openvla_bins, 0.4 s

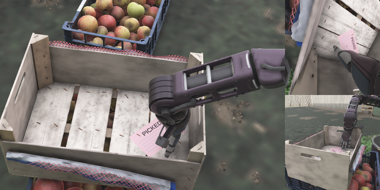R 123 125 932, 75 58 32, -47 11 88, 23, tips 47 87 63, 22 118 85, 3 129 86, -15 122 82, -33 101 75. Camera 1122, 3 -65 -76

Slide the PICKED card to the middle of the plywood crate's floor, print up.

108 120 138 137 126 146 75 128 128 128 128 128 128 128 128 127 128 128 128 128 128 128
